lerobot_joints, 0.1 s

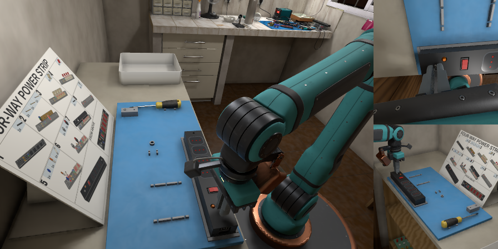R joints -29 -13 115 0 78 -166, 459 221 75, 0 0 -100, 26 -97 0, 8. Camera 601 490 514, -12 -78 -61, -99 9 9
{"j1.pos": -29.2, "j2.pos": -13.3, "j3.pos": 115.3, "j4.pos": -0.2, "j5.pos": 77.8, "j6.pos": -165.9, "grip.pos": 7}

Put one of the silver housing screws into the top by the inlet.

{"j1.pos": -29.2, "j2.pos": -13.2, "j3.pos": 115.9, "j4.pos": -0.2, "j5.pos": 77.2, "j6.pos": -166.4, "grip.pos": 0}
